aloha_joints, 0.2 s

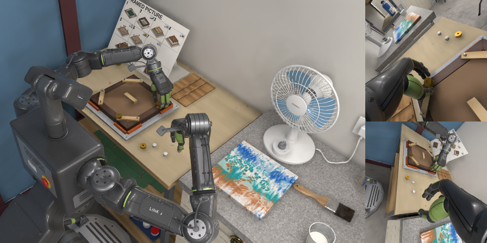R joints 102 76 -62 121 120 -85 -6, 332 -239 196, 0 0 -100, 49 87 0, 31, tips 15 24 124, 23 70 125, 6 70 125, -10 41 66, -21 39 59. L joints 88 26 -75 69 113 -80 -53, 535 65 61, -1 1 -100, 10 99 1, 28, tips 15 -25 125, 24 -68 125, 6 -69 125, -10 -40 64, -21 -38 57. Torso joints 266. Base. Camera -358 -825 1191, 55 46 -70, 70 -71 8
[1.532, 0.459, -1.312, 1.203, 1.966, -1.403, -0.933, 0.29, 0.015, -0.025, 0.125, 0.024, -0.068, 0.125, 0.006, -0.069, 0.125, -0.010, -0.040, 0.064, -0.021, -0.038, 0.057, 1.777, 1.322, -1.078, 2.118, 2.090, -1.476, -0.101, 0.32, 0.015, 0.024, 0.124, 0.023, 0.070, 0.125, 0.006, 0.070, 0.125, -0.010, 0.041, 0.066, -0.021, 0.039, 0.059, 0.266, 0.000, 0.000, 0.000]

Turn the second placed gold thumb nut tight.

[1.548, 0.583, -1.364, 1.462, 1.780, -1.165, -0.398, 0.30, 0.016, -0.026, 0.125, 0.024, -0.068, 0.125, 0.006, -0.069, 0.125, -0.009, -0.040, 0.065, -0.021, -0.038, 0.059, 1.776, 1.323, -1.078, 2.118, 2.091, -1.475, -0.104, 0.32, 0.015, 0.024, 0.124, 0.024, 0.070, 0.125, 0.006, 0.070, 0.126, -0.010, 0.041, 0.066, -0.022, 0.039, 0.059, 0.267, 0.000, 0.000, 0.000]
